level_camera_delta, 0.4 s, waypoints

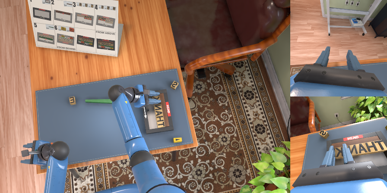R 59 1416 468, 78 62 12, 15 0 -99, 27. L -498 1360 198, -79 62 4, 4 0 100, 54. Base. Camera 2211, 0 95 32, 100 0 0

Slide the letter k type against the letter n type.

R501501500499500500515 L500500500 B500500500
